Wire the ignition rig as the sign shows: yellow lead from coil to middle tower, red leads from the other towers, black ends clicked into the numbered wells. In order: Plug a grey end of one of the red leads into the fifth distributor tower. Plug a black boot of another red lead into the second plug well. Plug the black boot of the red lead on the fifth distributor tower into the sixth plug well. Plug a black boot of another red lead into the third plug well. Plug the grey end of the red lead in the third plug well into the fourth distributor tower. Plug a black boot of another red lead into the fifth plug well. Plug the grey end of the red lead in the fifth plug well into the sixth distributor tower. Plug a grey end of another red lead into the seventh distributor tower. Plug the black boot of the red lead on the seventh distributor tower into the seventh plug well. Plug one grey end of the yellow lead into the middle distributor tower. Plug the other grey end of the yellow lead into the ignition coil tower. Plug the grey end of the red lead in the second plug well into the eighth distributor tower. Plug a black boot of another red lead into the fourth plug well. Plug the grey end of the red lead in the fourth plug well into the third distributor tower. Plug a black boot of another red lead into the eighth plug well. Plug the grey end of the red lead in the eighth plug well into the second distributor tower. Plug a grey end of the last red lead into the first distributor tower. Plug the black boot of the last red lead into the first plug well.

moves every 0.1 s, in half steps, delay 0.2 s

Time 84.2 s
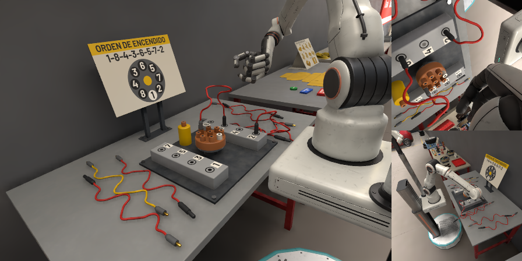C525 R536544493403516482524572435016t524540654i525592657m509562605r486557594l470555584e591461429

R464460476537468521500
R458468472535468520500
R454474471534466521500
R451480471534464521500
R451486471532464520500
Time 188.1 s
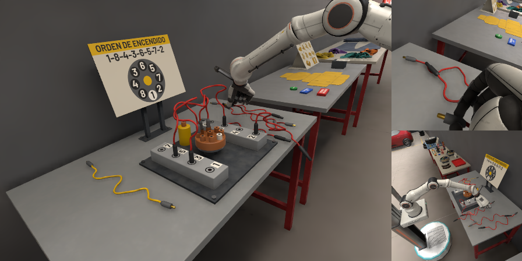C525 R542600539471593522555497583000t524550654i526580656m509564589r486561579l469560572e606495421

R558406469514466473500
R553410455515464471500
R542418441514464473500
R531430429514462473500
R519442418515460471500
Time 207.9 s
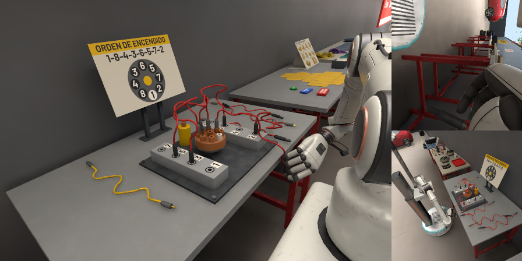C525 R579644445429563530461500408015t525541654i524593656m509562605r486557594l470555585e604525393

Rt500503500i501495500
Ri500495500
Rt500502500i500495500
Rt499503500i500495500
Rt500503500i501495500
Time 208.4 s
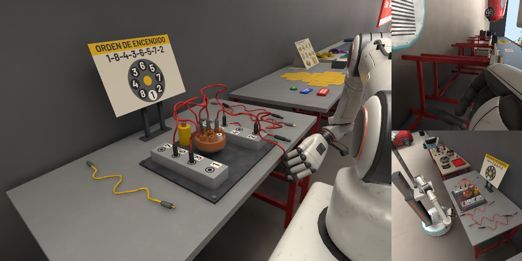C525 R579644445429563530461500408006t525546654i525585657m509562605r486557594l470555585e604525393

Rt500504500i501495500
Rt500499500i500499500
Rt501510495i501490494m500500498r500500498l500500498
Rt503521489i504480487m500499495r500500496l501500496
Rt504528484i506474482r500500496l501501496
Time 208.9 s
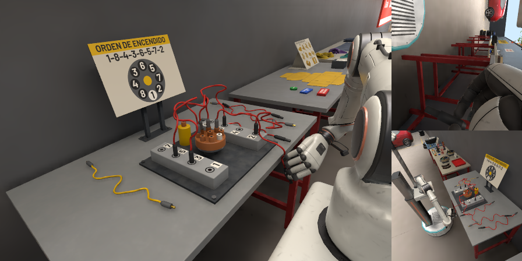C525 R579644445429563530461500408002t524548654i526581657m509562605r486557594l470555584e604525393

Rt504527486i505476484m500500495r500500496l501501496
Rt504528486i506474484m500500495r500500496l501501496
Rr500500496
Rt504527485m500500496r500501496l500501497
Rt503521489i504479488
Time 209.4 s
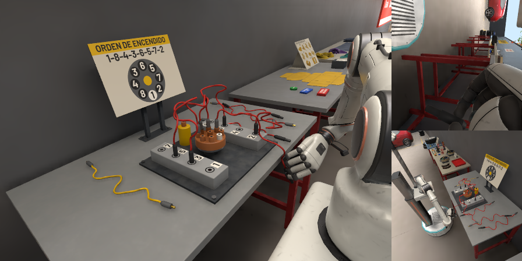C525 R579644445429563530461500408000t524551654i526580656m509561597r486557587l470557578e604525393

Rt501507497i502493497m500500501r500500501l500500501
Rt500499500i500501500
Rt500499500
Rt500498499i499502499r500500501
Rt500498499i499502499
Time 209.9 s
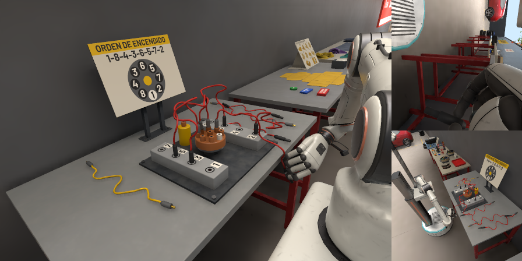C525 R579644445429563530461500408002t524548654i526582657m509561597r486557587l470557578e604525393

Rt500496499i499504499
hold
Rt500499500i499503500m500500503r500500502l500499502
Rt501501501m500501505r500500503
Rm500502505r499501504l500500502
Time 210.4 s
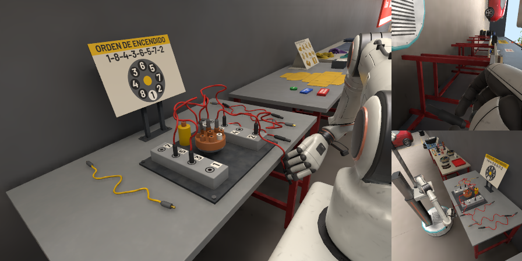C525 R579644445429563530461500408008t524545653i525587656m509561598r487557588l470556579e604525393

R497500500t500501501m500500503r499500503l500500502
R497502500m500500503r499500503l500500502
R497502500m500500503r500500503l500500502
Rm499500503r500500502l501500502
Rl501500502
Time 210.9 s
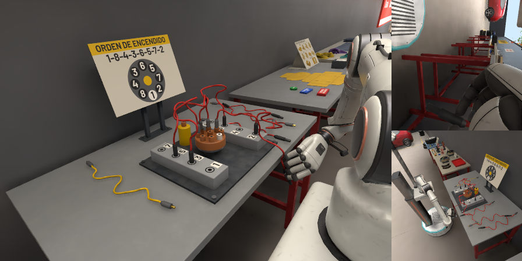C525 R579645445429563530461500408007t524546655i525587656m509562603r486557593l469556582e604525393

R499498498
hold
hold
Rt500505500i500496500
hold
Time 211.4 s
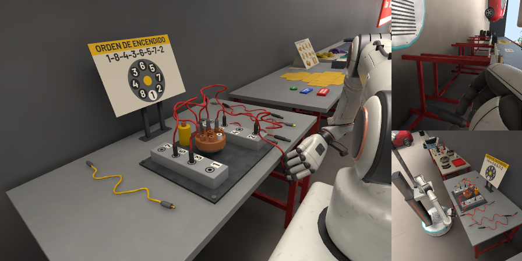C525 R579645445429563530461500408007t524546655i525587656m509561605r486557594l470556584e604525393

Ri500495500
Rt500503500i501495500
Rt501503498i501495498
Rt502515492i503485491m500501497r500500497l501500498
Rt504526485i505475484m501500495r500500496l501500496
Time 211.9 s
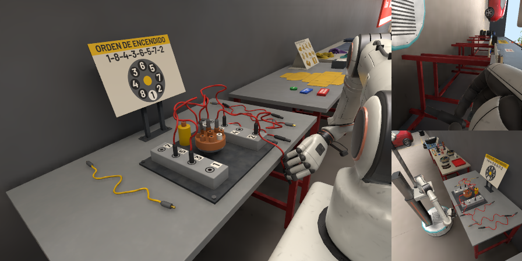C525 R579645445429563530461500408000t524551655i526583657m508561605r486557594l470556584e604525393

Rt504528484i506473483r500500496
Rm500500495r500500496l501501496
Rm500500496r500500496l501501497
Rm500500496r500501496l501501497
Ri506473483m500500496r500501496l500501497
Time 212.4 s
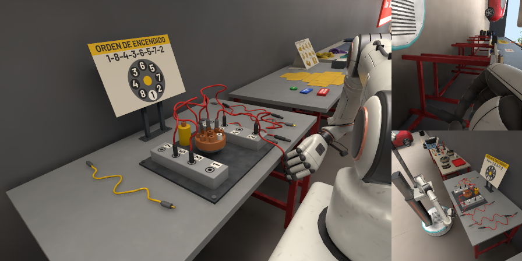C525 R579645445428563530461500408000t525552654i526582656m509562598r486557588l470557578e604525393

hold
Rt504528484m500500496r500501496l500501497
Rm500501496r500501496l500501497
hold
Rt503529483m500502498r499502498l500501498
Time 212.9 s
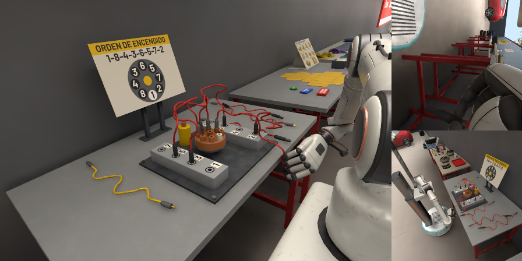C525 R579645445428563530461500408000t525552654i526581656m509562591r486558581l469559573e604525393

hold
hold
Rm500500499r500502499
hold
hold
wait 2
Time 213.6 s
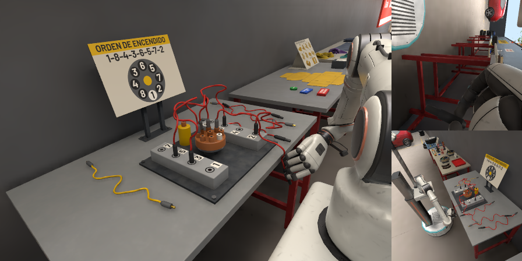C525 R579645445429563530461500408000t525552654i526582657m509564589r486561579l469560572e604525393

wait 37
Rt504527485i506474484m500500501r499500501l500500501
Rt502515492i503485491m500499506r499500504l501499502
Rt500500498i500500498m499501510r500497510l501498506
Rt499493500i499506500m499499514r500498508l501497506
Rt499492500i499507500
Rt499492501i499506501m500498505r500500503l500499502
Rt500497500i500502500m500500503r500500503l500500502
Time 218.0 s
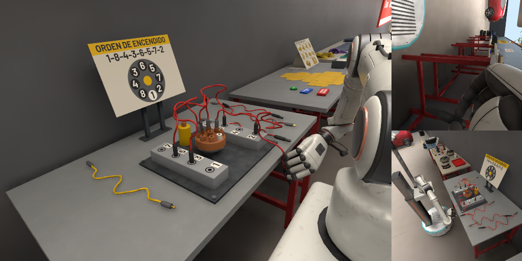C525 R579645445429563530461500408004t524549654i525586656m509562601r486559588l469557578e604525393

Rt501500500r500500503l500500502
R499502498503500503500i500499500l501500502
R494508500505500509500t500501500r500499502l501500502
R494512500505500512500l501500502
Rl500500502
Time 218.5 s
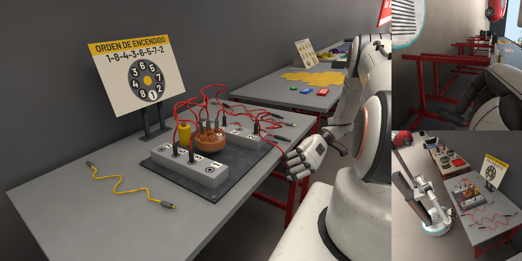C525 R579645445427562531461500408010t525544654i525589657m509562606r486559592l469556581e605527393

Rr500499501l500500502
R499498498l501499502
hold
hold
Rt500504500i500494499
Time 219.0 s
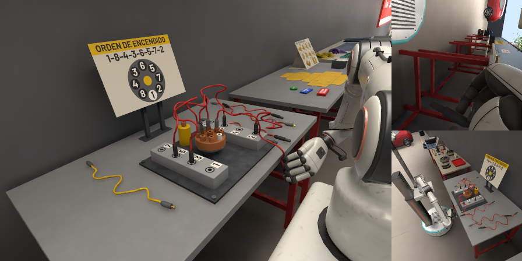C525 R578646445425558531461500408010t524545654i525589657m509562606r486557594l470556585e605530393

hold
Rt500504500i501495500
Rt500503500i501495500
Rt500498500i500499500
Rt501509495i501490494m500500497r500500497l500501498
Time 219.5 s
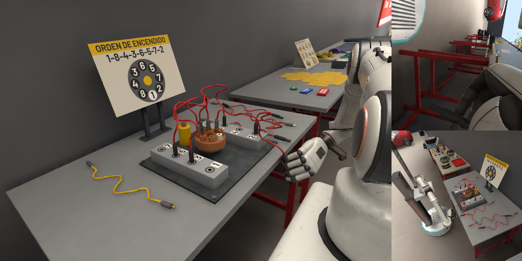C525 R578646445425558531461500408003t524548655i526584657m509562606r486557594l470555585e605529393

Rt503520489i504480487m500499495r500500496l501500496
Rt504527485i506475484r500500496l501501496
Rt504526487i505477486m500500495r500500496l501501496
Rt503526487i505476486m500500495r500500496l501501496
Rr500501496
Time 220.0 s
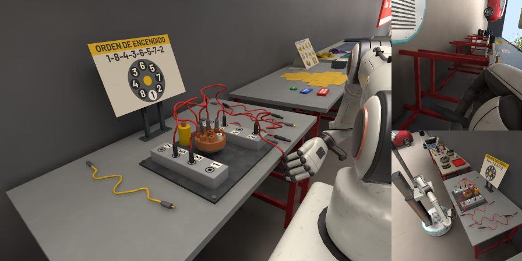C525 R578646445425558531461500408000t525551652i526581655m509561600r486557589l470556580e605529393

Rm500500496r500501496l500501497
Ri505475485m500500496r500501496l500501497
R512494487
R534484469t504526487m500501496r500501496l500501497
R546456461501500502500
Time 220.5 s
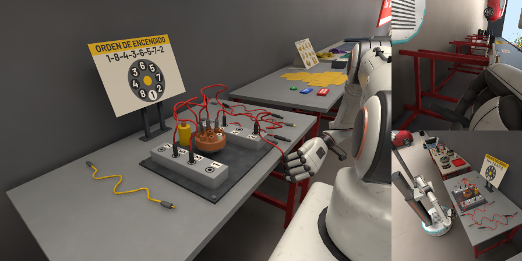C525 R579646444425558531462500408000t524551653i526581655m509561593r486558583l470558575e606529392

R546424464
R535400473504498502500m500502498r499502499l500501499
R518388484505498503500
R502384496508500506500
R487382500511504509500r500502499
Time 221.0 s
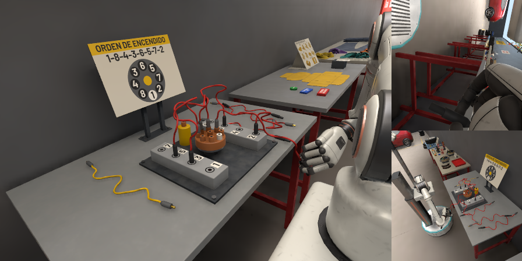C525 R589622437424556534461503408000t524551653i526581655m509564589r486560580l469560573e610509385

R476388502513512512500
R466390503517518514500
R454394505520520517500
R442398509521522522500
R434406512521524522500
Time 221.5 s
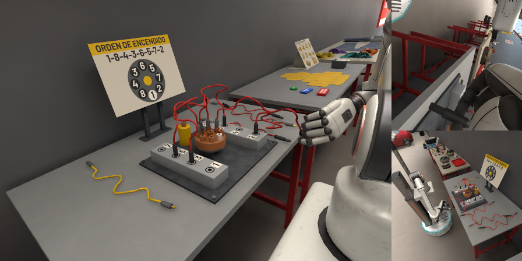C525 R582594439426543551448511415000t524551653i526581655m509564589r486561580l469560572e605484373

R427410512521526522500
R419414513519526523500
R415420514521528524500
R409426517519528526500
R405430518516528525500
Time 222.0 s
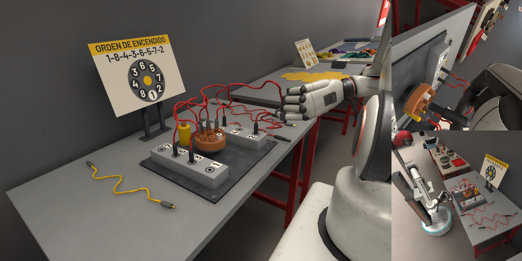C525 R560567444439516577424513437000t524551653i526581655m509564589r486561580l469560572e594467361

R401434519515528524500
R396436517512530524500
R396438517508530522500
R394440517507532520500
R395444518504532520500
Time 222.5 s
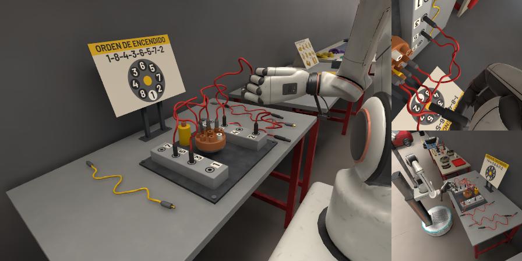C525 R537550450460500592408502460000t524551653i526581655m509564589r486561580l469560572e577458351

R399448517503528519500
R405452515502526514500
R407456514498528513500
R405458515496528511500
R405458515495526510500t505525487
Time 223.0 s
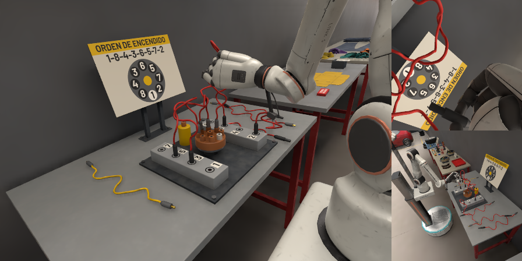C525 R509536457492496600401487492000t524551653i526581655m509564589r486561580l469560572e562452339

R405460515494526508500
R402462515492528506500
R399468514490528506500
R401472513488526505500
R403476512488526502500
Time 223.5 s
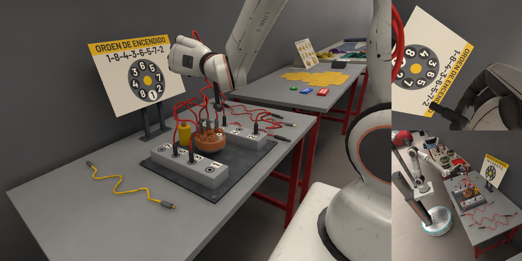C525 R485527462520504598404482521000t525551653i526581655m509564589r486561580l469560572e552452333

R401482510490526501500
R400490509490526501500
R399508504489526499500
R398532497489528499500
R417562486489530496500
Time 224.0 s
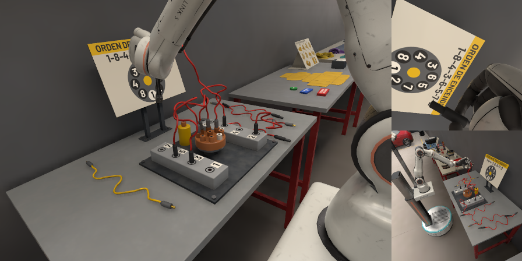C525 R462525464544513589412485545000t525551653i526581655m509564589r486561580l469560572e533459339

R442590475490532495500
R470604471493532495500
R491610471493530495500
R507610471495530494500
R518610472496528495500
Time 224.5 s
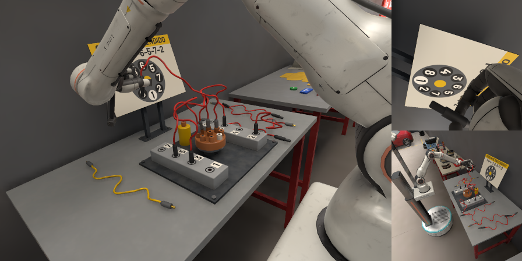C525 R451550458569519570430493571000t525551653i526581655m509564589r486561580l469560572e507479347

R525610471499528496500
R529606475502526496500
R527598482502520499500
R525582489502512499500
R519558497
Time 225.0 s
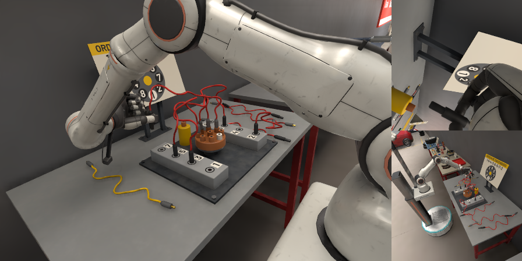C525 R458580450584517551449496586000t525551653i526581655m509564589r486561580l469560572e494501351

R515542503
R508522504
R504508502
hold
hold
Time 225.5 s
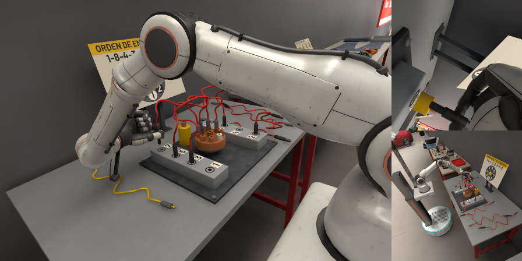C525 R460590450586516549451496587000t525551653i526581655m509564589r486561580l469560572e492507353

hold
hold
hold
R506496500
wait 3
R503508500502500499500
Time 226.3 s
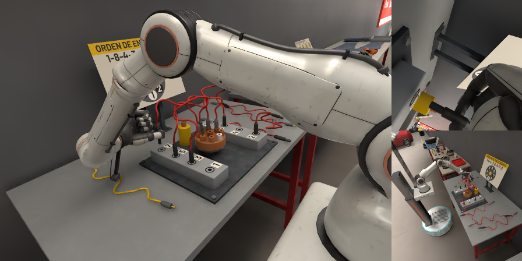C525 R461590450585517549451496587000t525551653i526581655m509564589r486561580l469560572e492507353

R504520502503500497500
R504524502503500495500
R504522502
R503518500502500499500
R503510500502500499500
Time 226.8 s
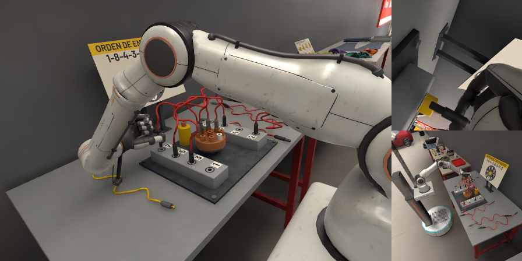C525 R461595450586513549451496587000t525551653i526581655m509564589r486561580l469560572e491512354

R503508500
R503508500
hold
hold
hold
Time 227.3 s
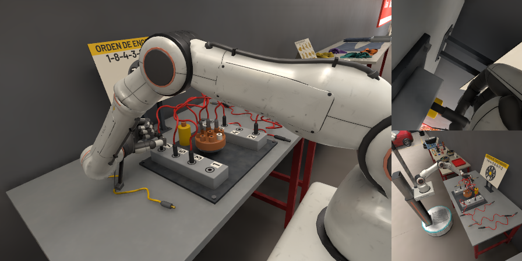C525 R461597451586512549451496587000t525551653i526581655m509564589r486561580l469560572e490515355

R502502499
R502506499
R503510500
R503510500
R503510500
R503508500
